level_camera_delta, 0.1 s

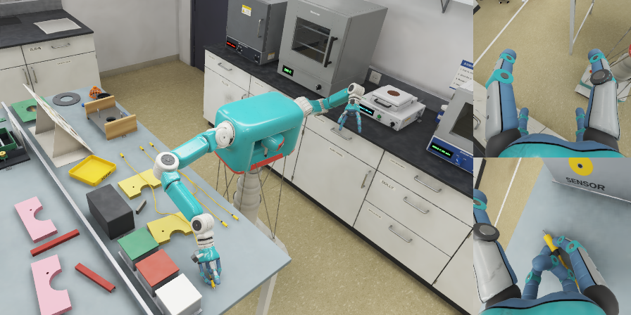R 8 1201 785, 23 73 -65, -25 69 68, 67, tips 0 -98 106, 10 0 126, 0 -17 79, -10 0 125. L 697 1026 1652, -18 62 -76, -91 -40 -11, 126, tips 0 73 123, 73 0 123, 0 -73 123, -73 0 123. Base. Camera 1214, 5 61 79, 100 -8 0

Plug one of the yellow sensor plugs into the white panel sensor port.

R500503500501500500501t500500500i500500498m500500500r505500497 L500500499 B500500500
